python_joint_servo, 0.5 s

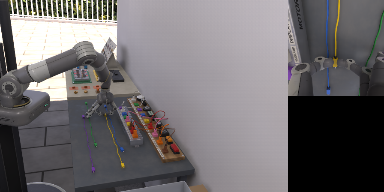R joints -14 62 53 102 133 -60 86, 392 436 14, 0 0 -100, -89 -45 0, 7, tips 0 -18 156, 30 122 159, 0 12 156, -30 119 162. Torso joints 772. Base. Camera 910 -1108 863, -15 91 -39, 98 19 6
arm.servo_j([-0.238, 1.076, 0.924, 1.784, 2.318, -1.055, 1.507])
arm.gripper.move(0.007)
arm.move_thumb(0.000, -0.018, 0.156)
arm.move_index(0.030, 0.122, 0.159)
arm.move_middle(0.000, 0.012, 0.156)
arm.move_ring(-0.030, 0.119, 0.162)
torso.move(0.772)
base.move(0.000, 0.000, 0.000)

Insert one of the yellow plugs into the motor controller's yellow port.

arm.servo_j([-0.245, 1.085, 0.913, 1.786, 2.302, -1.040, 1.512])
arm.gripper.move(0.022)
arm.move_thumb(0.000, -0.022, 0.158)
arm.move_index(0.030, 0.125, 0.157)
arm.move_middle(0.000, 0.023, 0.163)
arm.move_ring(-0.030, 0.125, 0.157)
